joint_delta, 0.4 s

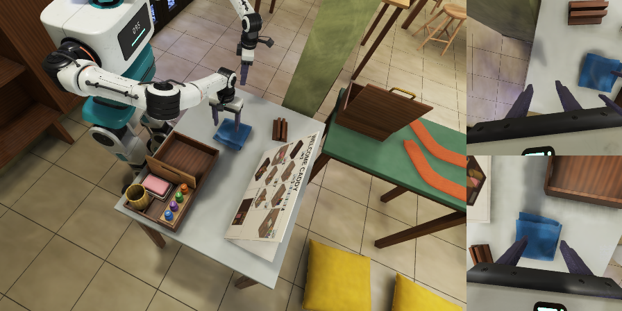R joints 96 10 -113 84 -88 68 -9, 491 -22 70, 10 -2 -99, -99 13 -10, 85. L joints 103 41 -108 92 99 -79 62, 501 214 147, 0 -1 -100, 21 -98 1, 60. Torso joints 383. Base. Camera 599 -685 935, -4 52 -86, 96 24 10

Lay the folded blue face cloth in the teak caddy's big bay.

R497493501496498497504500 L502533499504494489479500
